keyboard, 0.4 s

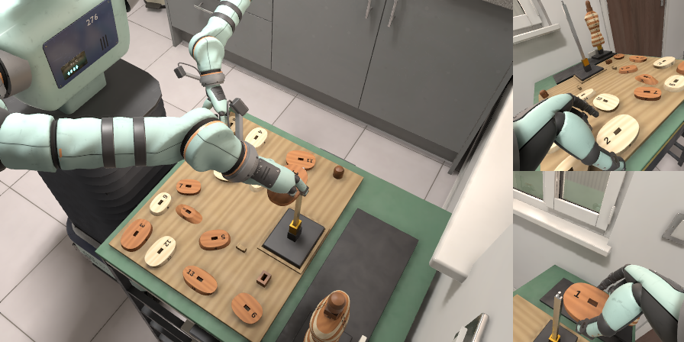R 50 662 436, 24 89 38, 84 0 -54, 33, tips 12 8 104, 13 70 105, 5 38 53. L -124 915 776, -32 89 -33, -71 0 70, 47, tips 12 1 105, 13 -80 105, 5 -37 62. Base. Camera 983, 0 82 57, 100 1 0

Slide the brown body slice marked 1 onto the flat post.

R> d11 w17 x15 L> a3 f16 s14 x1
